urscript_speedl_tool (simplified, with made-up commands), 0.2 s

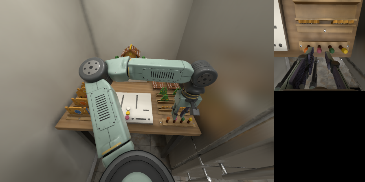R 213 410 262, 0 100 0, 100 0 -4, 30. Base. Head 0 43. Camera 503, 0 68 73, 100 0 0

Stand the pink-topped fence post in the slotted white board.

speedl(in_tool([0.002, 0.000, 0.099, 0.00, 0.00, 0.00]), a=5)
rq_move(192)
set_base([0.000, 0.000, 0.00])
set_head([0.00, 0.00])
